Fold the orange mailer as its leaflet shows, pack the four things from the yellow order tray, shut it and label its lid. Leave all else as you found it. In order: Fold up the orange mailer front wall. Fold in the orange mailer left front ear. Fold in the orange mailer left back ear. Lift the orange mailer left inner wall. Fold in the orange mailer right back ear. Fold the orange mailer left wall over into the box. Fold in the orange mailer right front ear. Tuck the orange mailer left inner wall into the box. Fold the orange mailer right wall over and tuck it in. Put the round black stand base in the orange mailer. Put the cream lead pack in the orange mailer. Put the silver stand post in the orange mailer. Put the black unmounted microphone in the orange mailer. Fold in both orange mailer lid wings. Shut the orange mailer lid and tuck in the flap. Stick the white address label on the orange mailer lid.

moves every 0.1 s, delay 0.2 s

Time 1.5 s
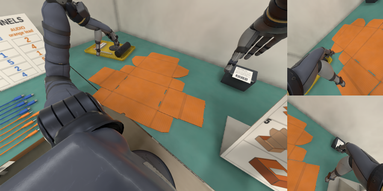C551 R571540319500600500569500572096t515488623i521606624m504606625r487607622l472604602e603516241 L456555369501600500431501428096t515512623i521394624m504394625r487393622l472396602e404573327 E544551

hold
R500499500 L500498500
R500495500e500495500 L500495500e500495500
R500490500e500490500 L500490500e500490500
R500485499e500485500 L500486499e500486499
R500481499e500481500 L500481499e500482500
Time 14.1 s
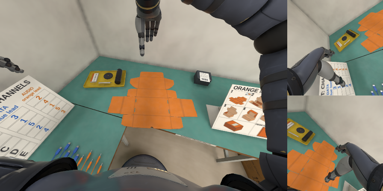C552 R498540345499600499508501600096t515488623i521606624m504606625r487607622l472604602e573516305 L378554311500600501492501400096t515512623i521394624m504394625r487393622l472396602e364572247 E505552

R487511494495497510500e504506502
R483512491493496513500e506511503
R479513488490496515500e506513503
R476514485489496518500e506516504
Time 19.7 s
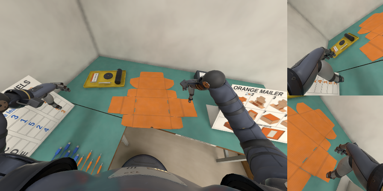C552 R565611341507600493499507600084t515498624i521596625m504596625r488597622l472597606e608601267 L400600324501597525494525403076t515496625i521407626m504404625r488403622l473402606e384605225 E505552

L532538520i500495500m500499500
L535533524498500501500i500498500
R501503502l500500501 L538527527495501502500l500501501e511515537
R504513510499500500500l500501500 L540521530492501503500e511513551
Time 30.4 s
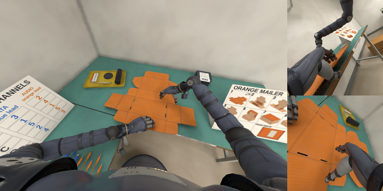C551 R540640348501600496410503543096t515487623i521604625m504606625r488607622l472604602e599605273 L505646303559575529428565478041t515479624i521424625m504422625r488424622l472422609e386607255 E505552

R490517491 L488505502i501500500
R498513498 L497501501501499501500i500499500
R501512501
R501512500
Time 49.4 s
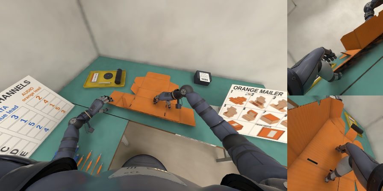C552 R533648345498600501408498539096t515488623i521604625m503606626r488607622l472604602e596609270 L439641343548564560459577450054t515487624i521419625m504419626r488418622l472417609e413625227 E505552

hold
L501509503
L502516508
L504511516
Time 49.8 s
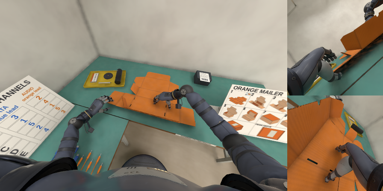C551 R533648345498600501408498539096t515488623i521604625m503606626r488607622l472604602e596609270 L439642343548564560459577450054t515487624i521419625m504419626r488418622l472417609e414625227 E505552

L505503521
L506500523
R500501500 L507500522
R500505500 L504500513
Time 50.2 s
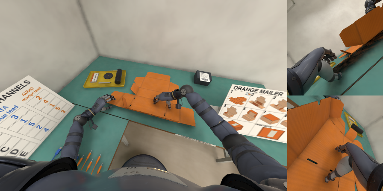C552 R533648345498600501408498539096t515488623i521604625m503606626r488607622l472604602e596609270 L442645352548564560459577450054t515487624i521419625m504419626r488418622l472417609e416627236 E505552

R500510499 L502498504500501500500
R499513499 L503487500499505500500
R499513500t499501500 L505476500498511500500
Rm501501499 L505474499497515501500
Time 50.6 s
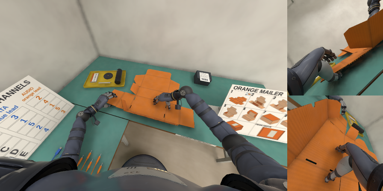C551 R533651345498600501408498539096t516487623i521604625m503606626r488607622l472604602e596609270 L443643355550565558458576451054t515488624i521419625m504419626r488418622l472417609e414626240 E505552

R500508500 L506478498497516501500e474488519
R500507500 L508480499497516501500e478488521
L510481498497517501500e483488523
Rt499503501m500502501 L511482497498517501500t500498501
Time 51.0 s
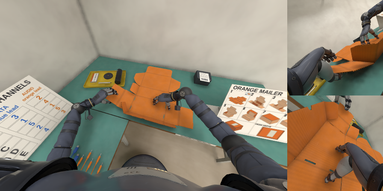C551 R533652346497600502408497539096t516486622i521604625m504605624r488607622l472604602e596610270 L447633354561567542446574460055t515489624i521419625m504419626r488418622l472417609e404621249 E505552

R500507499499500499500 L512482496498517502500
L516482495497517503500
Rt499503501 L518482494496516504500
Rm500503501 L521484494496515506500t501497500
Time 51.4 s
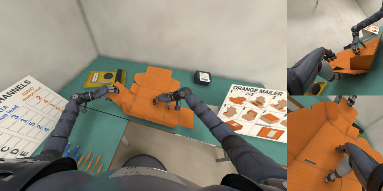C551 R532652346497600502408497540096t515486622i521604625m504605625r488607622l472604602e596610270 L453625351567570523435571473055t514489625i521419625m504419626r488418622l472417609e399616259 E505552

Rt499504500 L524485494496514508500t501497499
L526487493496513509500
Rt499504501 L528489493496513510500t502497499
Rt499506502 L532491492497510510500
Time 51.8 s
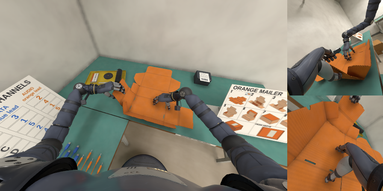C551 R533652346497600503408496540096t515487622i521604625m504606625r488607622l472604602e596610270 L463618347562579504423561485054t514488624i521419625m504419626r488418622l472417609e398611270 E505552

Rt499507502 L533493489498506510500t502500500i500498500m500498500r500498500l500497500
Rm500503501 L514494478498502506500
L495495469499500503500t502501500i500498500m500498500r500498500
Rt498505501 L500499480501500507500t502501500
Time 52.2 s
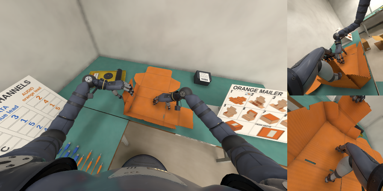C551 R532651346497600502408497540096t516488623i521604625m505606625r488607622l472604602e595610269 L474615340550586495414550491056t514488624i521418625m504418626r488417622l472414609e398609275 E505552

Rm499503500 L515502498502501512500t500502500i500499500m500499500r500499500
L524503508502501515500
R500508500t500503500 L525504510503501516500t499502500i500499500m500499500
L524505510503501516500
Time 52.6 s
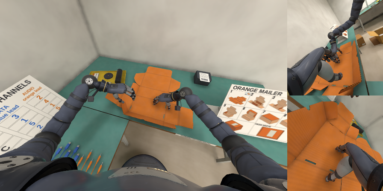C551 R533651346497600502408497540096t515489623i521604625m504606626r488607622l472604602e596610270 L478615335535593497407535493058t516489624i521417625m504417626r488416622l472414609e397607278 E505552

L523507513503500516500
Rt500503501 L523512524502500515500
Rm500502500 L522518534500500513500
Rt500503501 L520523536499500512500
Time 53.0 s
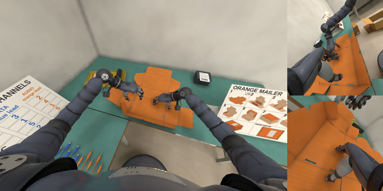C551 R533651346498600502408497539096t515490622i521604625m504607626r488607622l472604602e596610270 L488619342512599501401512495060t515491624i521416625m504416625r488416622l472414609e407603292 E505552

Rm500502499 L517527531500500510500
L510535518500500506500
L503544506
L499549500
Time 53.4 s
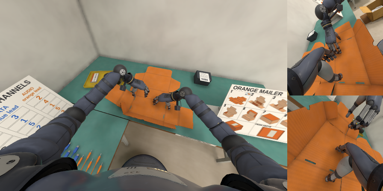C551 R532651346498600502408497539096t515489623i521604625m504607625r488607622l472604602e595610270 L494631354497600500400497495060t515491624i521416625m504416626r488416622l472414609e419601300 E505552

R500504499t500512504i500496501m500495501r500496500l500497502 L499547500501500499500
R500485500t500519503i500488501m500486501r500488500l501491505 L500536501
R501466501500501500500t500517501r500488500 L500523501
R511468506506504504500t501507499i500493499m500488500r500489500l501491504 L499511500
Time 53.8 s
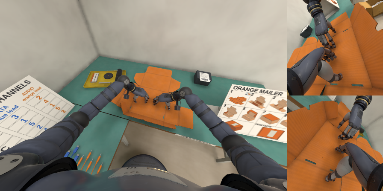C552 R533649345499600501408498539087t514498625i521598627m504602625r488601622l472601604e596609270 L494650354497600500400497495060t515491624i521416625m504416625r488416622l472414609e421607295 E505552

R521485509511508507500t500501499i500493499m500488500r500488500l500491503
R526494512513510509500t500505500i500491500m500488500r500488500l500491502 L498510499i499498500m500498500
R526496514513510509500t500510500i500489500m500488500r500488500l500488501
R525496514513509508500i500489500m500488500r500488500l500487500 Lm500497501
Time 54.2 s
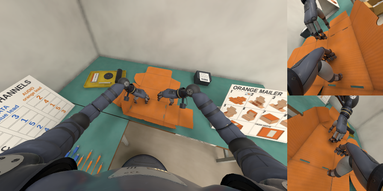C551 R540640349491598516413484548063t515507625i521586626m504585625r488585622l473588609e602608264 L495651354500600501400500495059t515491624i521417625m504417625r488416622l472414609e421607295 E505552

R525495513514509508500t500508500i500489500m500495500r500495500 Li499497501
R525495513514510509500t500507500i500495500m500495500r500495500
R525496513513510509500t500503500i500496500r500497500 Li499497501
R525496513513510508500t500500499m500499500 Lm500497501
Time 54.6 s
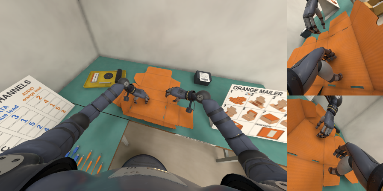C551 R551637356482591538424463554041t515518625i521574626m504575626r488576622l473576609e606610253 L495651354500600501400500495059t515491624i521417625m504417625r488416622l472414609e421607295 E505552

R524496513514510508500t501512498i500492499m500496499 Li500496500
R524497513514510509500t500502500i500500499m500499500
R524497514514510509500
R524497514513510508500i500504500 Li500495500m500496501
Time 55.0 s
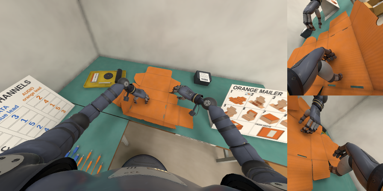C551 R561634361478578559439442554029t516525624i521569625m504571625r488573622l473575609e605613245 L495651354500600501400500495059t515491624i521417625m504416625r488416622l472414609e421607295 E505552

R523500513512509507500 Li500495501
R516517510509507505500
R507532507505504503500
R501525504 Lm500497501
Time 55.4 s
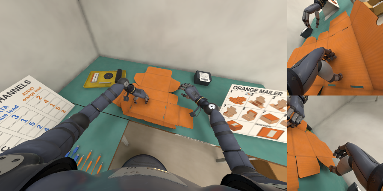C551 R571635367479564574453427550036t515521625i521572625m504572625r488573622l473575609e593621242 L495651354500600501400500495060t515491624i521417626m504416625r488416622l472414609e421607295 E505552

R500509502
Li499495500
hold
hold
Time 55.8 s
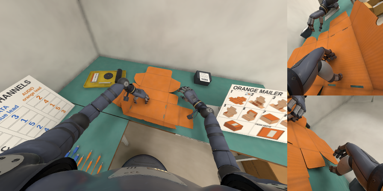C551 R571641367479562575455426549036t515521625i521572625m504572625r488573622l473575609e587624243 L495650354500600501400500495060t515491624i521417626m504415625r488416622l472414609e421607295 E505552

Li500494500
R500502503500500500500
hold
R501502503
hold
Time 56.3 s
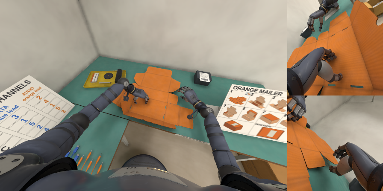C551 R571641368479562576454426549036t515521625i521573625m504572625r488573622l473575609e587624243 L495650354500600501400500495060t515491624i521416626m504415625r488416622l472414609e421607295 E505552

hold
Li500493499
R500508501
R499519502500501500500
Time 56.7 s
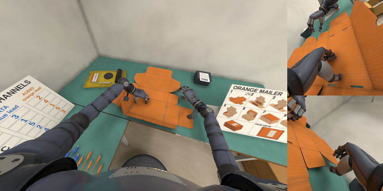C551 R571641368479562576454426549036t515521625i521573625m504572625r488573622l473575609e587624243 L495651354500600501400500495060t515491624i521416625m504415625r488416622l472414609e421607295 E505552

R493520503
R486511506
R483498505498498499500 Li499497500
R485487502495496497500 Li499497501m499497502
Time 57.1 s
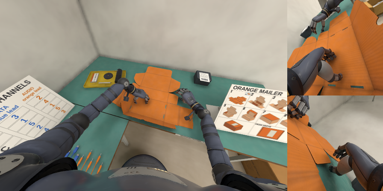C551 R568647369480562576455425549036t515521625i521573625m504572625r488573622l473575609e581626245 L495651354500600501400500495061t515491624i521413625m504416625r488416622l472414609e421607295 E505552

R487483499493492495500 Li499498501
R488486499490489493500e541478512
R488490501488488492500t502505499m500499499r500494500l500494500e538475519 Li500498500
R489493501488487492500t502510499i500497500m500498500e528477522
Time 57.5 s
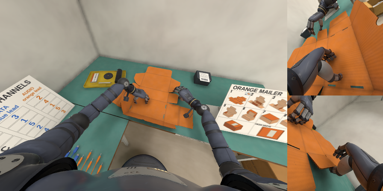C551 R561641368477571567444435551038t513520625i521573625m504572625r488573622l473575609e594620248 L495650354500600501400500495061t515491624i520414626m504416625r488416622l472414609e421607295 E505552

R490495501488487493500t503517496i500493499m500496499r500496500e518480524 Li500498500m500496502
R490496501488488493500t503526492i500488497m500493498 Lm500495502
R489496502488488492500t503522492i500490497 Li501499500
R490497502488487491500t503520492i500491497m500495498
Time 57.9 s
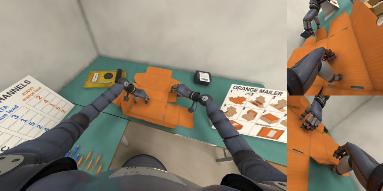C551 R557639367476584548427451548017t515534621i521565624m504568624r488567622l472569609e603611258 L495650354500600501400500495060t515491624i521414625m504417625r488416622l472414609e421607295 E505552

R490497502488487492500t501507498i500497500m500499500
R490498502488488492500t501506499i500495500m500495500r500496500l500496500
R490499502488488492500i500494499m500494499r500494500l500494500 Li500500501
R489501502488487492500t502506499i500493498m500493499r500494500l500494500 Lm499494501
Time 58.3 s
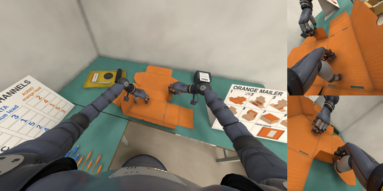C551 R552638367480594528414470540000t516547618i521560623m504564623r488567622l472569609e603603271 L495650354500600501400500495060t515491624i521414625m504417625r488416622l472414609e421607295 E505552

R489502502488487492500t503510496i500491497
R489504502488487491500t503513494i499489496m501495499 Lm499494501
R489507501488487491500t504515492i499487495r500499500 Li500501499
R490508501487487492500
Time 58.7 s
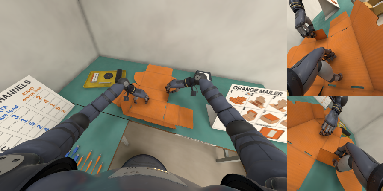C551 R549637367489599508404487526000t515548618i521560623m504560623r488561622l472563609e597596285 L495650354500600501400500495061t515491624i521414626m504415625r488416622l472414609e421607295 E505552

R493509501489490493500t504516493i500483494m500494499r500497500l500497500
R497509500t504515493i500482493 Li500502500
R500509498i500480493r500497500l500497500
Rt504516492i500479492m500495498l500498500
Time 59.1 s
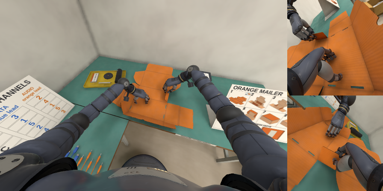C551 R546637368498600494401499515000t516549618i520561624m504558624r488558622l472560609e589590294 L495651354500600501400500495061t515491624i521414625m504415625r488416622l472414609e422607295 E505552

R499507493501499499500 Lm500495502
R496503485505499498500t504517492i500479491m500494498r500498500l500498500 Li500503500
R495501480509499497500 Li500503500
R495503478512500496500 Li500503501
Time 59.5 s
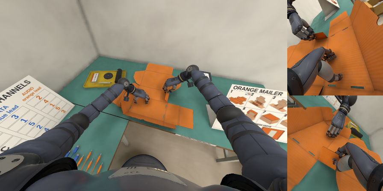C551 R546636366499600499401499514000t516549618i518561625m504558624r488557622l472558609e592592291 L495651354500600501400500495061t515491624i521415625m504415625r488416622l472414609e421607295 E505552

R494506479513500495500
R494509479512499495500 Li499503501m500495503
R494512479512499496500
R495516479512500496500t504518490i504482494m501493497 Li499504500
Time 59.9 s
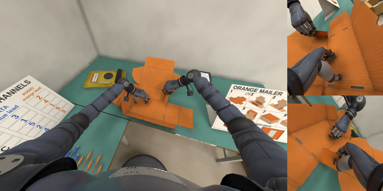C551 R544634359506598520401503515000t515549619i516561624m504558624r488555622l472557609e602596281 L495650354500600501400500495061t515491624i521415626m504415625r488416622l472414609e421607295 E505552

R496518483508499497500 L499508500t500503500i500501500m500492501r500497500l501499500
R498517491502499498500 L499504501i500499500
R500516497 L500490502498501503500i500497500m500491501r500497500l500497500
L501470502i500497500m500491501
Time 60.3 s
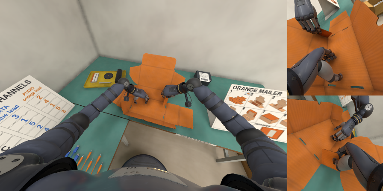C551 R542634354510593535401504515000t516550618i518562625m504557624r488555622l472557609e606599274 L495650355499600501400499495063t515493624i521416626m504414626r488413622l473413609e422607296 E505552

R502515498 L501453502t500501500i500497499m500500499r500499500l500498500
L501447501m500504499r500499500l500499500
L493453501499497499500t500501500m500505499
L479466500498492497500i500499500
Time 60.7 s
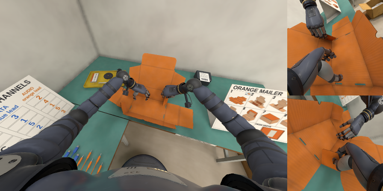C551 R542634354510593534401505515000t517550618i518562625m504557624r488555622l472557609e606599273 L495632354498600501400498496068t515494624i521413625m504409626r488412622l472411609e420602300 E505552

L466479498496487496500
L459486497496484494500
L456489497496483494500
L456491496495482494500
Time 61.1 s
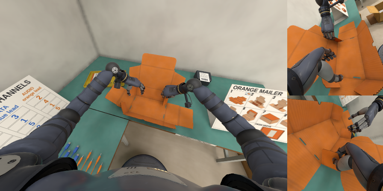C551 R542634354510593534401504515000t517550618i518562625m504557624r488555622l472557609e606599273 L482620353504600497403504478068t515494624i521412625m504411626r487412622l472410609e408600295 E505552

L456491496496482494500
L455490496496483494500
L456490497496483493500
L456492497496483493500
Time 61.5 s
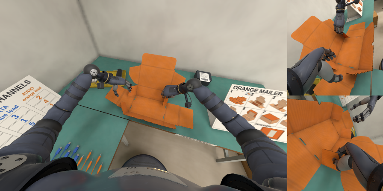C551 R542634354510593534401504515000t517550618i518562625m504557624r488555622l472557609e606599273 L462615350515599494413511452068t515494624i521412625m504411626r487412622l472410609e393599283 E505552

L458498498496483493500t500501500i500499500r500499500l500499500
L461506501497484491500
L464511503498485489500t500502500m500499500r500498500l500499500
L464513503498485488500r500499500
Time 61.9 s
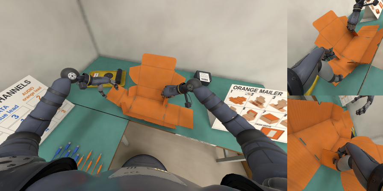C551 R542634354510593534401504515000t517550618i518562625m504557624r488555622l472557609e606599273 L444614349530595495430518431069t515495624i521411625m504411626r487411622l472409609e382597268 E505552

L465514503499486489500i500499500r500499500l500498499
L465516504499487490500m500499500
L468525506499490493500
L471538508499496497500l501500500
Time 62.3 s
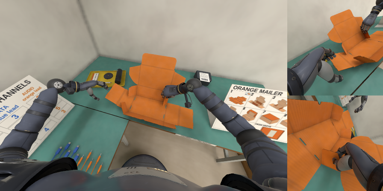C551 R542634354510593534401504515000t517550618i518562625m504557624r488555622l472557609e606599273 L428619350546589502451527417071t515496624i521410625m504410626r487410622l472408608e380600255 E505552

L480536508l501501501
L492518505
Ll499500500
L501500501l499499500
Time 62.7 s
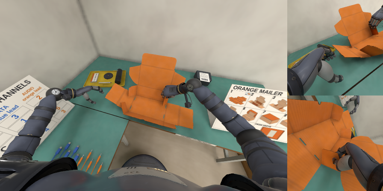C551 R542634354510593534401505515000t517550618i518562625m504557624r488555622l472557609e606599273 L419632352549587503455528416071t515496624i521410625m504410626r487410622l473409608e383603254 E505552

hold
hold
hold
L501502504
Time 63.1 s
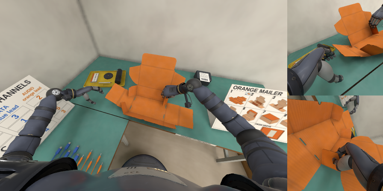C551 R542634354510593534401504515000t517550618i518562625m504557624r488555622l472557609e606599273 L419631352549587503454528416071t515496624i521410625m504410626r487410622l472408608e382603254 E505552

hold
hold
hold
L511508498
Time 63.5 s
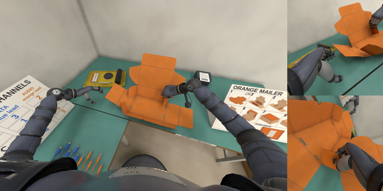C551 R542634354510593534401504515000t517550618i518562625m504557624r488555622l472557609e606599273 L419632353549587503454528416071t515496624i521410625m504410626r487410622l472408608e383603254 E505552

L523514495
L527517494
L527514493501500500500
L526499493507501497500
